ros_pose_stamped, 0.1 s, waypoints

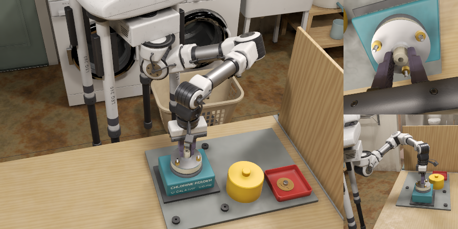R 632 -131 151, 0 -1 -100, -32 -95 1, 23. Base. Camera 1411 -679 1110, -64 41 -65, 54 84 0
pose: {position: {x: 0.6318, y: -0.1313, z: 0.1509}, orientation: {x: 0.987, y: -0.160, z: 0.000, w: 0.004}}
gripper: {position: 0.0231}
base: {forward: 0.0000, left: 0.0000, turn_left: 0.000}

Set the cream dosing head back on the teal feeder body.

pose: {position: {x: 0.6319, y: -0.1313, z: 0.1480}, orientation: {x: 0.988, y: -0.156, z: -0.002, w: 0.004}}
gripper: {position: 0.0093}
base: {forward: -0.0002, left: -0.0005, turn_left: 0.000}
